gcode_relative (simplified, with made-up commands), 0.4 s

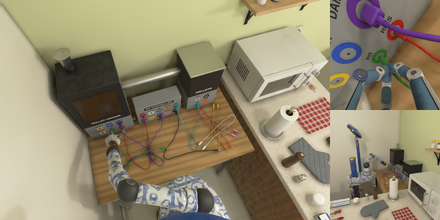R 636 352 64, 76 1 -65, -65 -1 -76, 0, tips 0 0 144, 7 8 147, -7 8 147. Base. Camera 9 180 1335, 47 -15 -87, -32 -95 -1

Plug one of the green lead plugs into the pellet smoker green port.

G91 G1 X0.0 Y0.0 Z0.0 A0.0 B0.0 C0.0 S31.1
M100 (thumb) 0.0 2.2 -1.6
M100 (index) -2.9 -1.5 -3.0
M100 (middle) 2.5 -1.4 -3.0
M100 (base) 0.2 0.0 0.0
